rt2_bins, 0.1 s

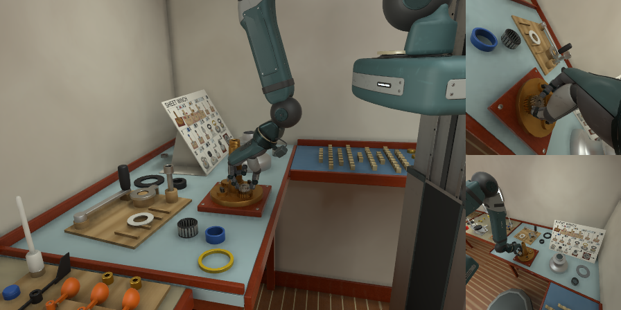R 387 -163 67, -4 -20 -98, 98 -20 0, 15, tips 16 25 124, 15 66 126, 7 44 66. Base. Camera 416 645 408, 0 -95 -30, -100 1 -4

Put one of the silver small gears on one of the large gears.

0 128 128 127 128 128 128 255 128 128 128 128 128 128 128 128 128 128 128 128
